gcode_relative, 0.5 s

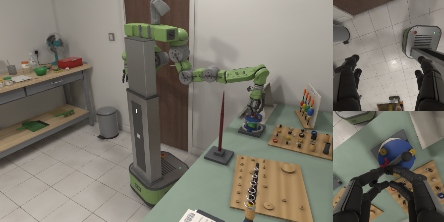R 288 -697 162, 0 0 -100, 98 -19 0, 15, tips 18 -15 146, 18 16 146, -18 8 144, -18 -6 143. L 36 471 125, 0 0 -100, 0 -100 0, 126, tips 18 74 147, 18 -74 147, -18 -74 147, -18 74 147. Base. Camera -1017 -1483 820, 55 73 -41, 79 -61 -3

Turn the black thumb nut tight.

T1 G91 G1 X-12.6 Y14.6 Z0.6 A0.0 B0.1 C-62.1 S0.5
